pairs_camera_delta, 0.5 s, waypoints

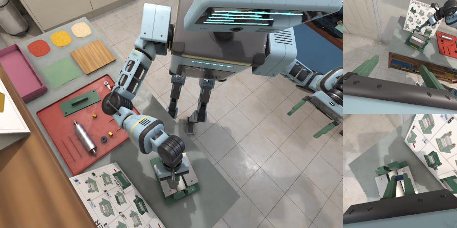R 8 276 716, 4 77 63, -96 21 -19, 19. L 510 38 686, -63 71 31, -67 -70 23, 110. Base. Camera 947, 9 -40 -91

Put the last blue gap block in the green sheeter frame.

R: position x=+55 y=+39 z=+9 rotation rx=+0.1 ry=-1.8 rz=-7.4 grip=-19 | L: position x=+0 y=+0 z=+0 rotation rx=+0.0 ry=+0.0 rz=+0.0
